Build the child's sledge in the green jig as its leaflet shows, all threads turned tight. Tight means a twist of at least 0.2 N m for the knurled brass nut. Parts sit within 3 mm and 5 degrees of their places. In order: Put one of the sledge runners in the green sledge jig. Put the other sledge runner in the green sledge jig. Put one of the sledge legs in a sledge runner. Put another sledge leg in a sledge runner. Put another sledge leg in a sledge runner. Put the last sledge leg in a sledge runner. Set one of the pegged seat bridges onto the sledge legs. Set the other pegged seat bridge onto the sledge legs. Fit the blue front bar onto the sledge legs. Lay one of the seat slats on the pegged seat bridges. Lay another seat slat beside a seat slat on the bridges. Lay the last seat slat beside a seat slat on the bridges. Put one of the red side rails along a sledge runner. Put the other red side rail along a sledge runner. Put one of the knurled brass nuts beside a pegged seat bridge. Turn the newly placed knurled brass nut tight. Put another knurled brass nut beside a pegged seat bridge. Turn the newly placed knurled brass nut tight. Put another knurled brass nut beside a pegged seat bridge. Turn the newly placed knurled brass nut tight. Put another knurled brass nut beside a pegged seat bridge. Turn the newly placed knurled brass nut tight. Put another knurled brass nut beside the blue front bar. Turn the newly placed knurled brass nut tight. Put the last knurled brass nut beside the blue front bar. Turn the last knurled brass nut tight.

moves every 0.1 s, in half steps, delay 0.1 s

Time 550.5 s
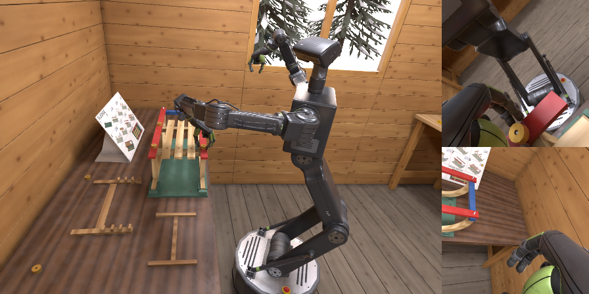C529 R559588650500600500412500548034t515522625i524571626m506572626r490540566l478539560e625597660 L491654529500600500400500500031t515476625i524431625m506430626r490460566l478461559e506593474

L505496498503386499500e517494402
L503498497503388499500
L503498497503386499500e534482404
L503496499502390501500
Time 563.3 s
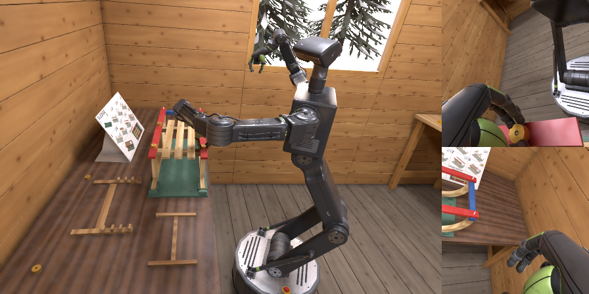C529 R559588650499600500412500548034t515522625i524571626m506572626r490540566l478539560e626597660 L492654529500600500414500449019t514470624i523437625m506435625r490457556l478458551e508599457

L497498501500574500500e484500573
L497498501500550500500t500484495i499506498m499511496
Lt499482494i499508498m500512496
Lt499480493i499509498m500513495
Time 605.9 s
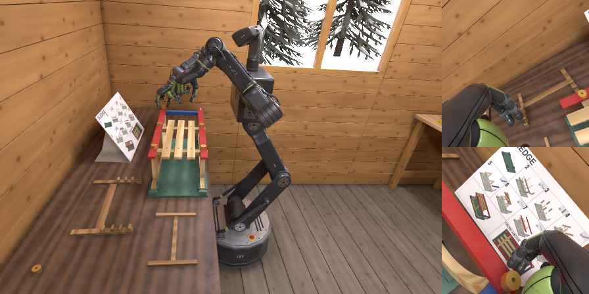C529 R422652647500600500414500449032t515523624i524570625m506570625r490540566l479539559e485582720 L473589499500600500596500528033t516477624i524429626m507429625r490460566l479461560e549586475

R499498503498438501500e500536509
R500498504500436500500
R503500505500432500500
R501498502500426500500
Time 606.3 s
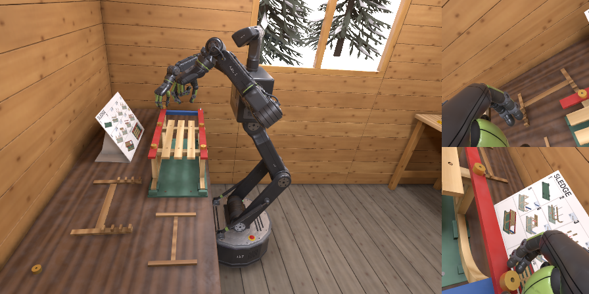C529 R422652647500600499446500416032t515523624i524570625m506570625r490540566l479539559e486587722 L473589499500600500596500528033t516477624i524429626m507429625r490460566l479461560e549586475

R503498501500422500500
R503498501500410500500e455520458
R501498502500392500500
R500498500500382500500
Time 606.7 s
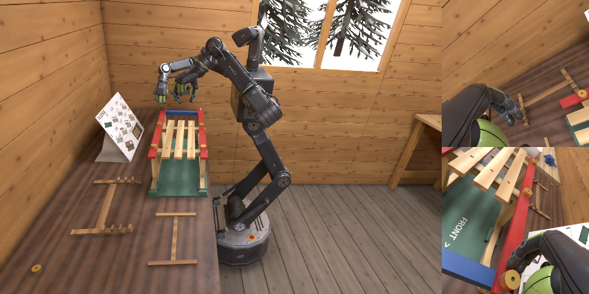C529 R422652648501600500506500400032t515523624i524570625m506570625r490540566l479539559e479593717 L473589499500600500596500528033t516477624i524429626m507429625r490460566l479461560e549586475

R502500499500380500500e432510400
R503498501501378502500
R501496502501380502500t500502500i500498500m500498500
R503498501503380501500t500505500i500495500m500495500e458498395
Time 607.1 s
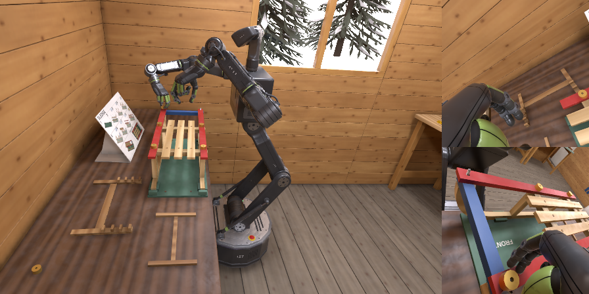C529 R422652648500600499581499441031t515523624i524570625m506570625r490540566l479539559e466596697 L473589499500600500596500528033t516477624i524429626m507429625r490460566l479461560e549586475

R501498502503380501500m500495500
R502496504503414501500t500504500i500495500m500495500
R502498504503462501500t500501500i500495500m500495500
R501498506503490501500t500504499i499498499m500499499 L503496505
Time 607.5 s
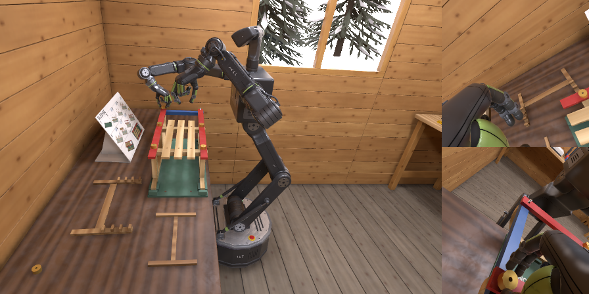C529 R422652647500600499600500507022t515527625i524564626m506564625r490540566l479539559e460596681 L473589499500600500596500528033t516477624i524429626m507429625r490460566l479461560e549586475

Rt500509498i499497499m500498499r500500497l500500498
Rt501513496i499496498m500496497
Rr500500497l501500497
Rt502512497i499494499m499494498r500500497
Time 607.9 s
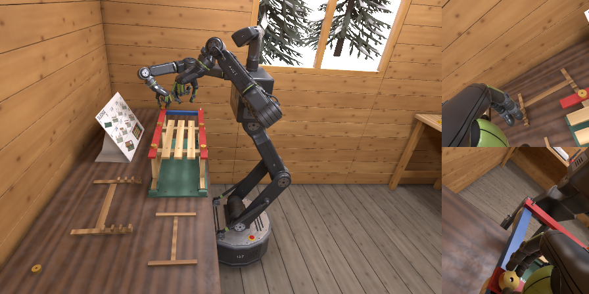C529 R422652647500600500600500509020t515529624i524564625m507564625r490540563l478540557e459596680 L473589499500600500596500528033t516477624i524429626m507429625r490460566l479461560e549586475

Rr500500497l501501498
R503498505r500500497l500500498
Ri499494498r500500497l500500498
hold
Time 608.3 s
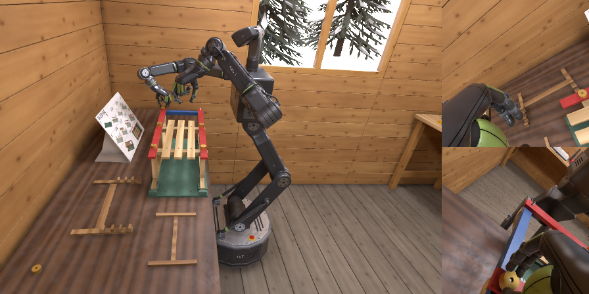C529 R422652648500600500600500509019t515529624i523563625m506563625r490540560l479540554e459596680 L473589499500600500596500528033t516477624i524429626m507429625r490460566l479461560e549586475

Rr500501497l500501498
hold
R502498504500516500500
R503500505501560502500r499501499l500501498e507502530
R503500505501600502500
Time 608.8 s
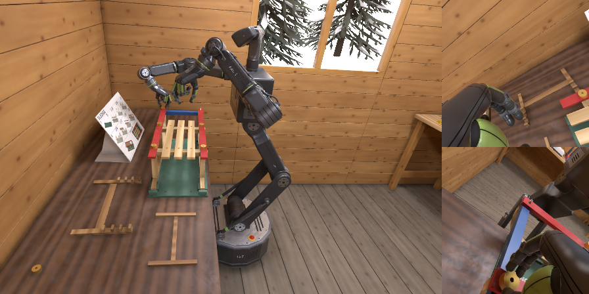C529 R422652648500600500600500499019t514529624i523563625m506563625r491541557l479541552e459596680 L473589499500600500596500528033t516477624i524429626m507429625r490460566l479461560e549586475

R503500505500616500500e531502585
R503500505498622501500t502512497r500502499
R505500504498622501500e558496610
R504500503498622501500
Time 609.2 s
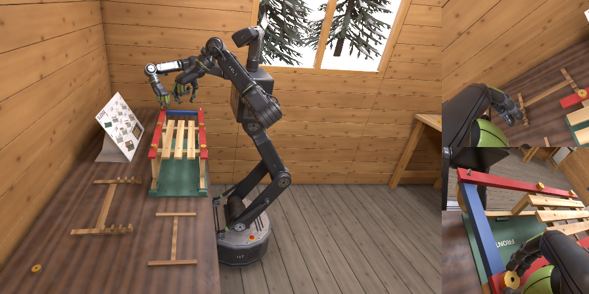C529 R422652648500600501566501425019t514529624i523563625m506564625r490542556l478542551e466596697 L473589499500600500596500528033t516477624i524429626m507429625r490460566l479461560e549586475

R504500503500622500500e568484591
R504500503498616501500
R504498503498600501500
R503498501498586501500e540464533
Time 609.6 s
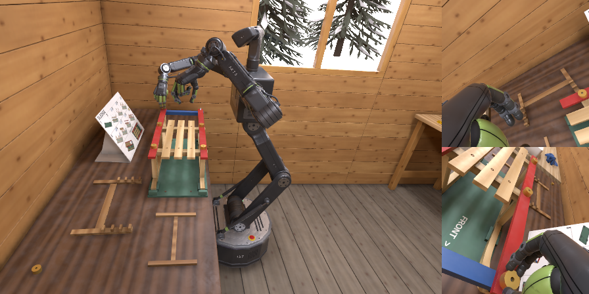C529 R422652648500600501487501401019t514529624i523563625m506564625r490543556l478542551e479593716 L473589499500600500596500528033t516477624i524429626m507429625r490460566l479461560e549587475

R503498501498578501500
R503498501498570501500
R503498501500566500500
R503500501500564500500e502490499
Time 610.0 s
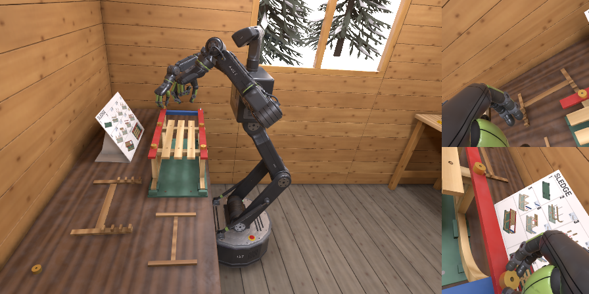C529 R422652648500600500436500423019t514529624i523563625m506564625r490543556l478542551e486586721 L473589499500600500596500528033t516477624i524429626m507429625r490460566l479461560e549586475

R504500500500566500500e496518500
R503500501500574500500e489522497
R501500502500580500500
R500500500503588501500
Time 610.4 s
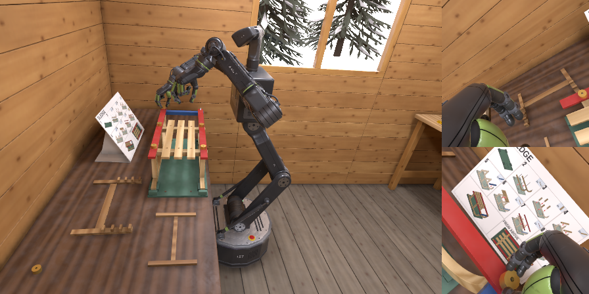C529 R422652648500600500407500464019t514529624i523563625m506564625r490543556l478542551e485587721 L473589499500600500596500528033t516477624i524429626m507429625r490460566l479461560e549586475

R500500500502602499500
R500500500500612500500e437486423
R501500502500618500500
R501500502502620499500
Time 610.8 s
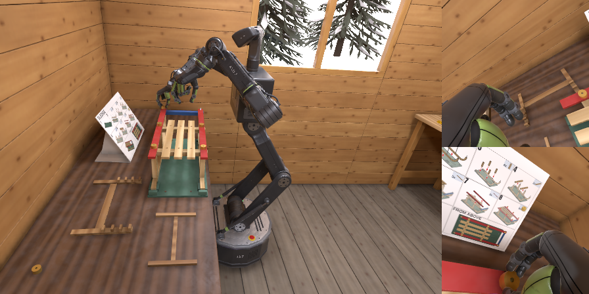C529 R422652647500600499407500538019t514529624i523563625m506563625r490543556l478542551e475586710 L473589499500600500596500528033t516477624i524429626m507429625r490460566l479461560e549586475

R499500503502620499500e444506403
R502500504502620499500e456492403
R502502504502620499500t504513497e467480407
R502500504501622497500t502508498i500497499m500497499e477472408
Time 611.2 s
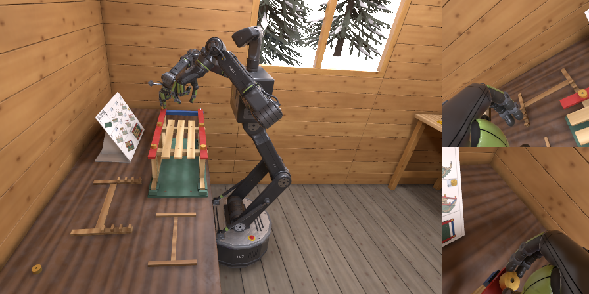C529 R422652647499600500470500595019t514528624i523562625m506563625r490543556l478542551e464585691 L473589499500600500596500528033t516477624i524429626m507429625r490460566l479461560e549586475

R502500504499622498500t500501500i500499500m500499500e484482423
R502500504500604500500t500498500i500502500m500502500e489496445
R504500503500558500500t500496500i500504500m500504500
R503500501t500496500i500505500m500504500
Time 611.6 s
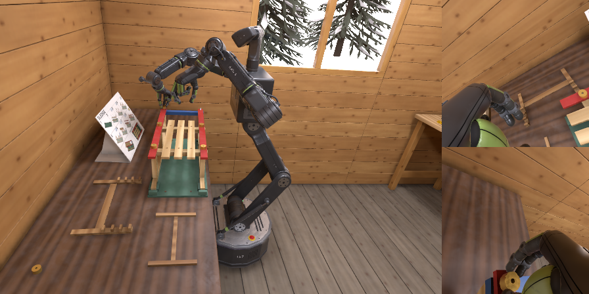C529 R422653648500600501546499589022t513527624i523563625m506565625r490543556l478542551e461582676 L473589499500600500596500528033t516477624i524429626m507429625r490460566l479461560e549586475

R503498501
Rt501499500i500503500m500503500r500498504l500499504
Ri500503500r500499504l500499503
Rr500498507l501498506
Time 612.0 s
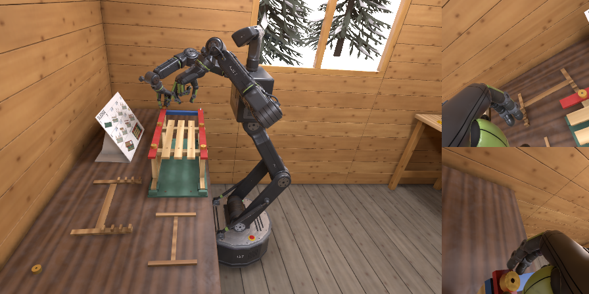C529 R422653648500600501549500587030t514524624i524568625m506569625r490542558l478541552e460582675 L473589499500600500596500528033t516477624i524429626m507429625r490460566l479461560e549586475

R500498500m501501500l500500503
Rr500500504l500500503
Rr500500502l500500502
Rr500500502
hold
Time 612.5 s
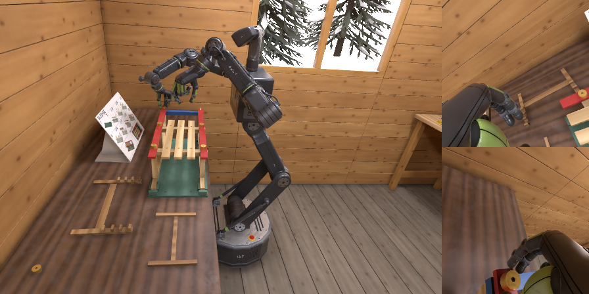C529 R422653647500600500549500587031t514524624i524570625m507570625r490541564l478540558e460582675 L473589499500600500596500528033t516477624i524429626m507429625r490460566l479461560e549586475

R502498504500498500500r500500501l500500501
R501498502500460500500
R501498502498414501500e512470523
R503498501498386501500r500499501
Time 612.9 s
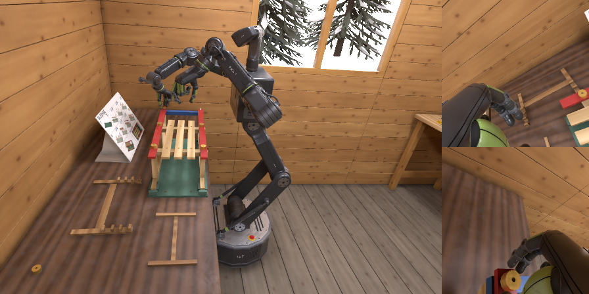C529 R421653647500600500530500595031t514524624i524570625m507570625r490541565l478540559e461581676 L473589499500600500596500528033t516477624i524429626m507429625r490460566l479461560e549586475

R505496502500382500500l501499501
R503496501500380500500e530470561
R503498501499380498500
R503500501499380498500e541510598
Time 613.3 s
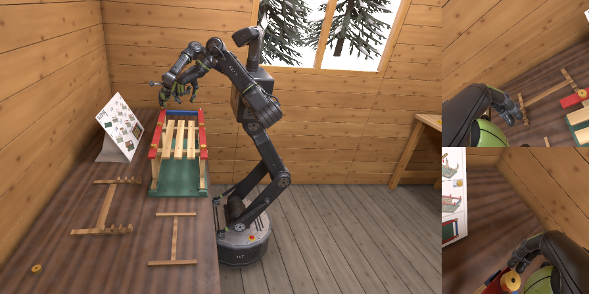C529 R422652647500600500446500584031t514524624i524570625m507570625r490540566l479539560e466574687 L473589499500600500596500528033t516477624i524429626m507429625r490460566l479461560e549586475

R503498501498382501500
R504498503498384501500
R505498504498386501500e561514585
R502498504498398501500
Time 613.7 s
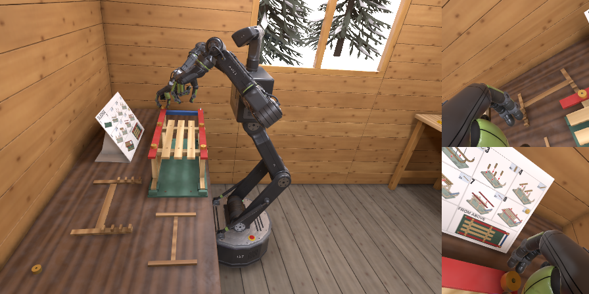C529 R422652647501600500401501512031t514524624i524570625m507570625r490540566l479539560e476577707 L473589499500600500596500528033t516477624i524429626m507429625r490460566l479461560e549586475

R502498504498416501500
R500498504499426498500
R499498503499430498500
R499498503498434501500e508526516
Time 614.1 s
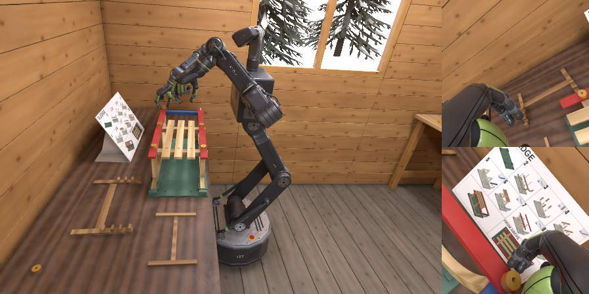C529 R422652647501600501413501451031t514524624i524570625m507570625r490540566l479539560e484579718 L473589499500600500596500528033t516477624i524429626m507429625r490460566l479461560e549586475

R500498504498438501500e506546520
R500498504498438501500e499558514
R502498504498432501500
R504500503500426500500
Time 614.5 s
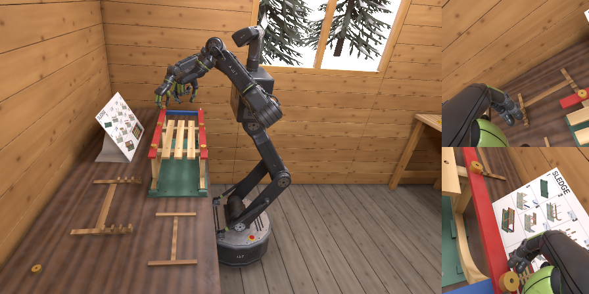C529 R422652647500600500444500417031t514524624i524570625m507570625r490540566l479539560e485587721 L473589499500600500596500528033t516477624i524429626m507429625r490460566l479461560e549586475

R503500501500424500500
R503500501500414500500
R501500502500400500500e445522443
R501498502498388501500
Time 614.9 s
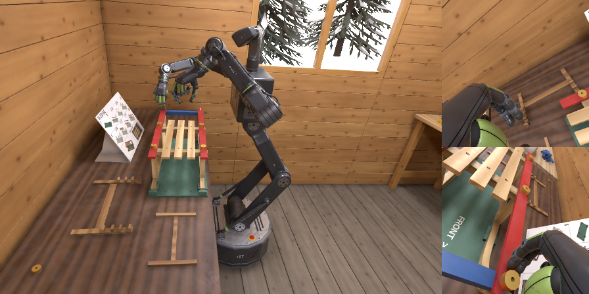C529 R422652648500600501501501400031t514524624i524570625m507570625r490540566l479539560e480594717 L473589499500600500596500528033t516477624i524429626m507429625r490460566l479461560e549586475

R501498502498380501500e434514408
R501500502500380500500
R501498502503380501500e441500389
R501498502503380501500t501505500i500491500m500495500
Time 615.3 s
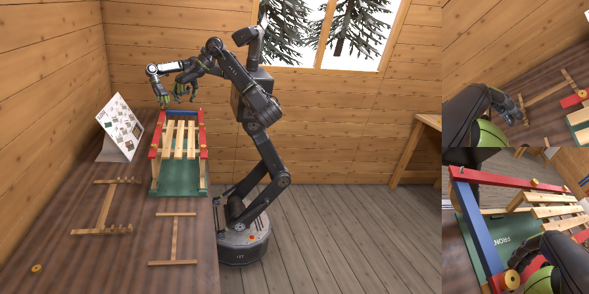C529 R422653648500600499576499435031t514524624i524570625m507570625r490540566l479539560e467598699 L473589499500600500596500528033t516477624i524429626m507429625r490460566l479461560e549586475

R501498502503378501500e466492401
R501498502503402501500i500496500
R500496504503448501500t500499500i500501500m500495500
R501498506503484501500t500499500i500499500m500498500
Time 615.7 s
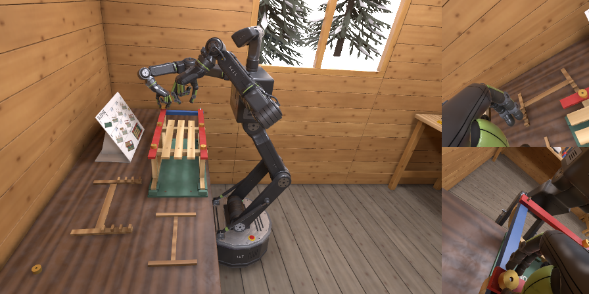C529 R422653647500600499600500506023t515528624i524565626m507565625r490540566l479539560e460597681 L473589499500600500596500528033t516477624i524429626m507429625r490460566l479461560e549587475

Rt500504499i499496499r500500499l500500499
R500498504t501509498i499494499m499498499r500500497l500500497
R500498504503522501500t500506499i499496499m500499499l501500497
R502498504501568502500m500498499r500500497e507502535
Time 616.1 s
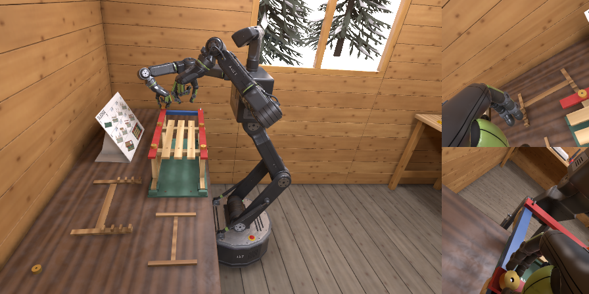C529 R422652647500600500600500507020t515529624i524564625m506564625r490540565l479539558e459596680 L473589499500600500596500528033t516477624i524429626m507429625r490460566l479461560e549586475

R502498504501606502500t501506499i500495499m500497499r500500497l501501497
R504498503501620502500t502507498i499494498r500500497
R504498503498622501500t503508498m500496498r500500497e546502605
R504498503498622501500t503510498i499493498m500495498r500500497l500500498
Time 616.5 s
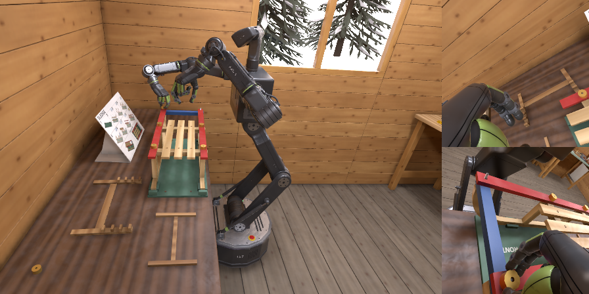C529 R422653648500600501578501438020t514529624i524563625m506564625r490540561l479540555e463598693 L473589499500600500596500528033t516477624i524429626m507429625r490460566l479461560e549586475

R503498501498620501500l500500498e563486598
R503498501498618501500r500501497l500500498
R503496501498612501500t503510497l500501498
R503496501498596501500e552474552
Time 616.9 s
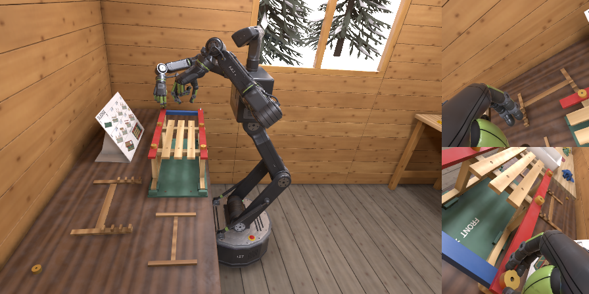C529 R422653648500600501503501400019t514529624i524563625m506563625r491540558l479540552e476595713 L473589499500600500596500528033t516477624i524429626m507429625r490460566l479461560e549587475

R503496501498584501500t504510497r499501499e540460533
R504496498499576503500
R504496498499572503500r499502499l500501500
R504496498498568501500
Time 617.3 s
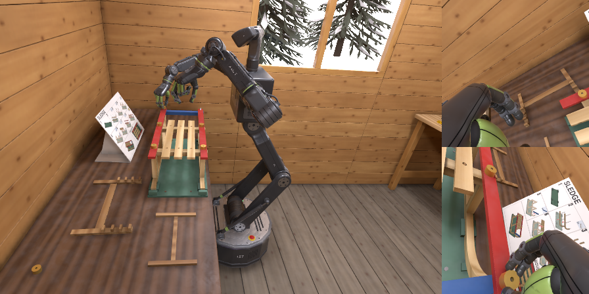C529 R422653648500600501445501416019t515529624i524563625m506563625r490541557l479541551e485588721 L473589499500600500596500528033t516477624i524429626m507429625r490460566l479461560e549586475

R504496498500564500500e501486497
R505498497500566500500e495514498
R504498498501576502500e486528494
R502496499501582502500
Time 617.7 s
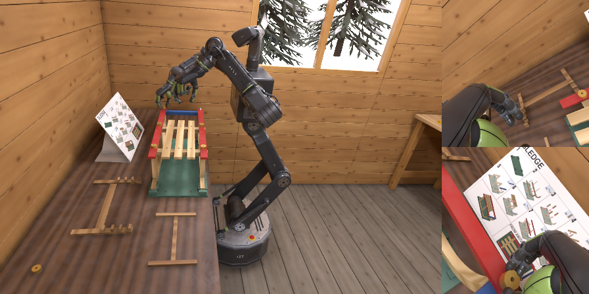C529 R422653648501600500412501453019t514529624i524563625m506563625r490542556l478542551e486586721 L473589500500600500596500528033t516477624i524429626m507429625r490460566l479461560e549586475

R501498497501592502500
R501498497500604500500
R501498497502612499500e434486417
R499498498503618501500
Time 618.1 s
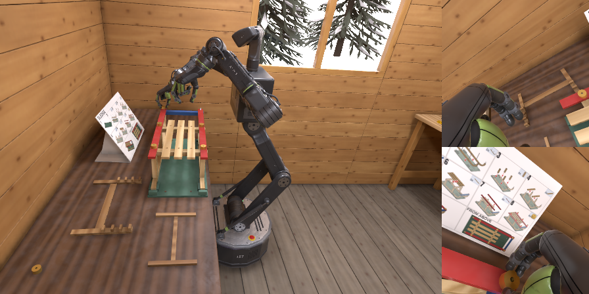C529 R422653648500600499402501521019t515529624i524563625m506563624r490542556l478542551e478588714 L473589500500600500596500528033t516477624i524429626m507429625r490460566l479461560e549586475

R499498498503620501500
R500498500502622499500e446500402
R502498499502620499500e458476398
R500498500502620499500e470464400
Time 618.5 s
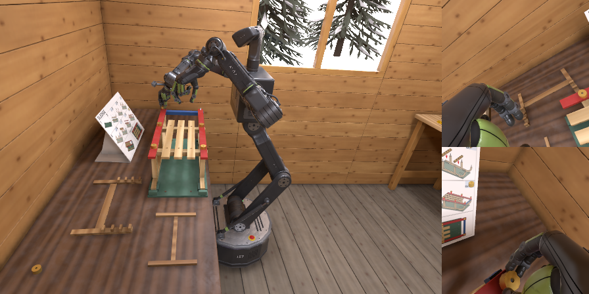C529 R422653648500600499455501589019t514529624i524562625m506563624r490542556l478542551e466587695 L473589499500600500596500528033t516477624i524429626m507429625r490460566l479461560e549586475

R501498502502620499500t503506499i499497499m500499499e478474412
R501498502502622499500t501500500i500499500m500499500e483492425
R501498502500594500500t500497500i500502500m500502500e488498447
R501498502499546498500t501495500i500504500m500504500
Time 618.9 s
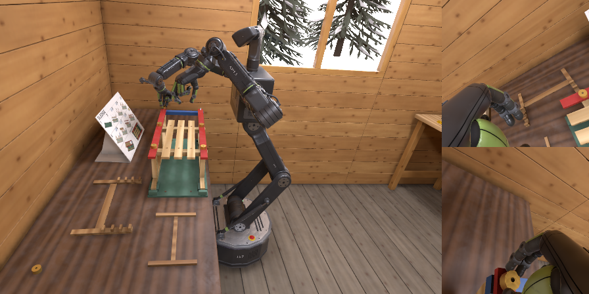C529 R422653647499600501538500592021t513528624i524563625m506564625r490542556l478542551e461582677 L473589499500600500596500528033t516477624i524429626m507429625r490460566l479461560e549586475

hold
Rt500499500
R504498500500500500500i500503500m500501500r500499502l500499501
Rt501500500m500502500r500499504l500500503
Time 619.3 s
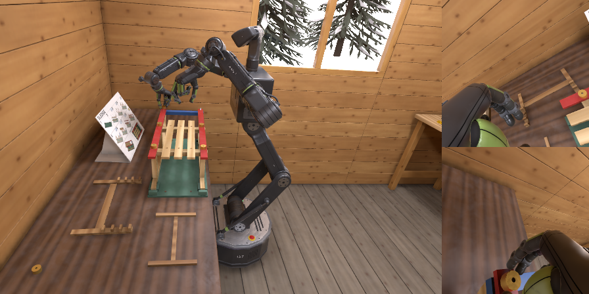C529 R422653648500600500549500587028t514524624i524567625m506568625r490542556l478542551e460582675 L473589499500600500596500528033t516477624i524429626m507429625r490460566l479461560e549586475

Ri500502500l500499503
R501498502500474500500m500502501r500499506l501497504
R501498502500426500500l501498505
R502496504498392501500r500499505e517464536
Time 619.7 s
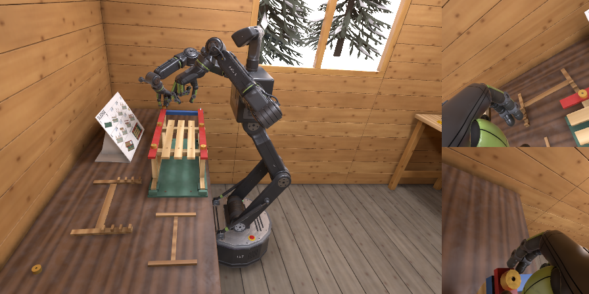C529 R421653647500600500536500593030t515524624i524569625m506570625r490541562l478539556e460581675 L473589499500600500596500528033t516477624i524429626m507429625r490460566l479461560e549586475

R504496503498382501500t500500501r500500502
R504496503500382500500r500500502l500500502e528466558
R503498501500380500500
R503500501499380498500e538506593
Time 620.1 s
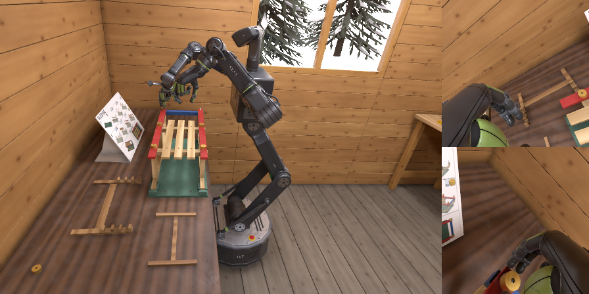C529 R422653647500600500452500588031t515524625i524569625m506570626r490540566l479539559e465574685 L473589499500600500596500528033t516477624i524429626m507429625r490460566l479461560e549586475

R503500501499382498500
R504498503498384501500e553534605
R504498503498384501500
R504498503498394501500
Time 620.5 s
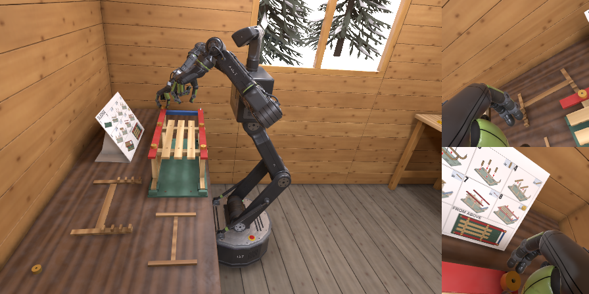C529 R422653647501600500402501518031t515524625i524569625m506570626r490540566l478539560e475577706 L473589499500600500596500528033t516477624i524429626m507429625r490460566l479461560e549586475

R502496504498410501500
R500498504497422499500
R500500504497428499500
R499498503498432501500
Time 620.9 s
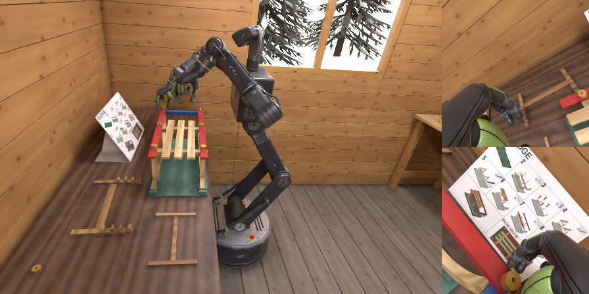C529 R422653647501600501411501454031t515524625i524569625m506570626r490540566l478539560e484581719 L473589499500600500596500528033t516477624i524429626m507429625r490460566l479461560e549586475

R499496503498436501500e507528514
R499498503498438501500
R503500505500434500500
R502498504500428500500
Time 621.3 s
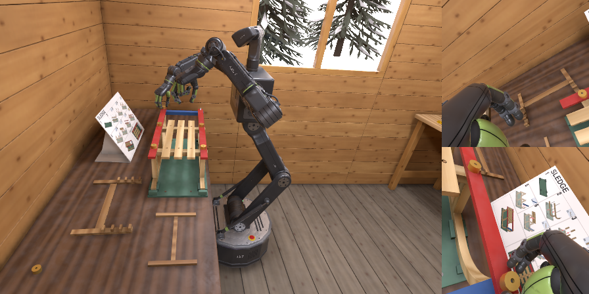C529 R422653647500600500442500419031t515524625i524569625m506570626r490540566l478539560e486587721 L473589499500600500596500528033t516477624i524429626m507429625r490460566l479461560e549586475

R503500501500424500500
R501500502500416500500
R501498502500404500500
R501498502500390500500e437518427
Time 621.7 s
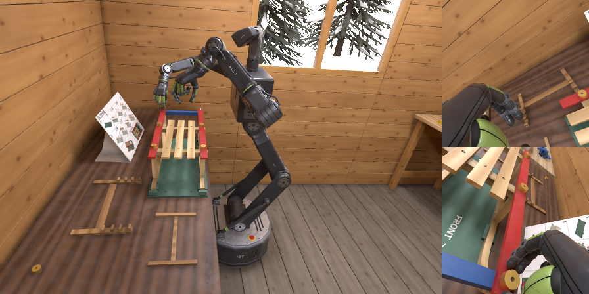C529 R422653648500600501497501400031t515524625i524569625m506570626r490540566l478539560e480594718 L473589499500600500596500528033t516477624i524429626m507429625r490460566l479461560e549586475

R503500501500382500500
R501498502500380500500
R501500502500380500500e443504392
R501498502502380499500t500506500i500495500m500494500
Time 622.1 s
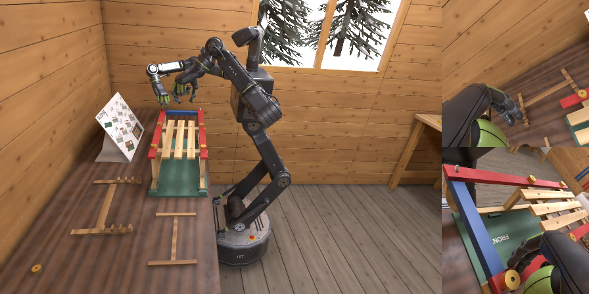C529 R422653648500600499574500432031t515524625i524569625m506570626r490540566l478539560e467598701 L473589499500600500596500528033t516477624i524429626m507429625r490460566l479461560e549586475

R501498502503380501500
R501498502503394501500t500506500i500495500m500494500e478492424
R502498504503438501500t500501500i500495500m500495500
R501496506503478501500t500505498i499498499m500498499l501500499
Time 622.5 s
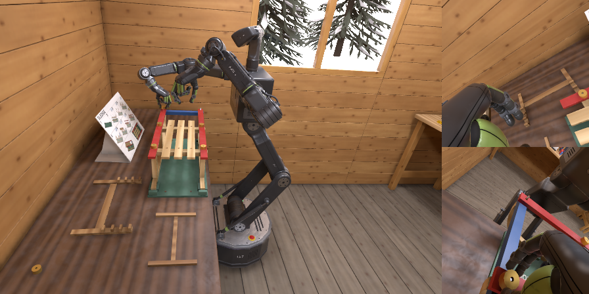C529 R422653647501600499600499505022t515528625i524565626m506564626r490540566l478539560e460597682 L473589499500600500596500528033t516477624i524429626m507429625r490460566l479461560e549586475

R501498506t500510497i499496499m500497498r500500497l501500498
Rt501515495i499496498m500495497l501500497
R500498504503516501500t501514496r500500497
R502498504501558502500i499495499m500493498r500500497l501500497
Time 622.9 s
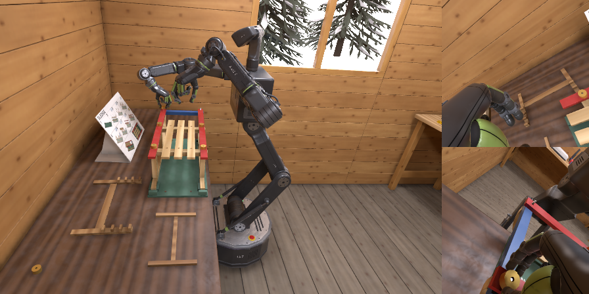C529 R422653647501600500600499508019t515530624i524564625m506564625r490540564l479539557e459597680 L473589499500600500596500528033t516477624i524429626m507429625r490460566l479461560e549586475

R505498504501600502500r500500497e517504563
R505498504501618502500r500500497l500500498
R504498503500620500500r500500497l500500498e542496598
R504498503498622501500
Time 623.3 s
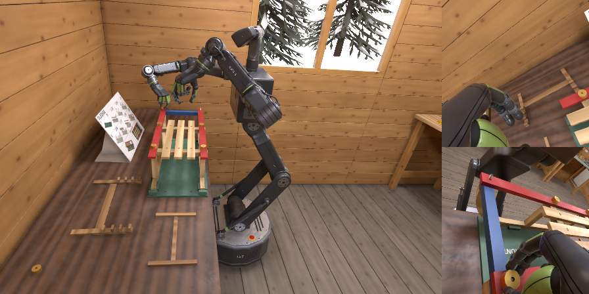C529 R422653648500600501581501441019t514530624i524564625m507564626r490540560l479539555e463597692 L473589499500600500596500528033t516477624i524429626m507429625r490460566l479461560e549586475

R504496503498622501500t503513497m499493497r500501497l500501498
R503496501499618503500e570488594
R503496501499614503500
R504496500498600501500r500501499l500501499e553472553
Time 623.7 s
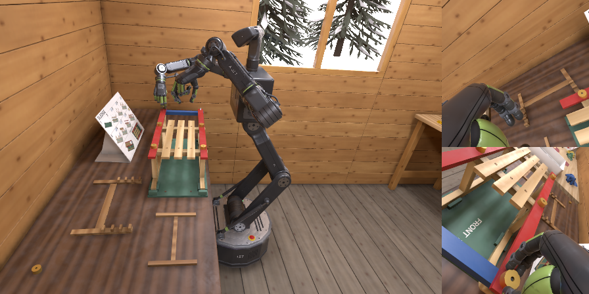C529 R422653648500600501507501400019t514530624i524564625m506564625r490541558l479540552e475596713 L473589499500600500596500528033t516477624i524429626m507429625r490460566l479461560e549586475

R504496498498584501500e540460533
R502496499498578501500
R502496499498572501500i499494498r500501499l500501499
R504496498498566501500
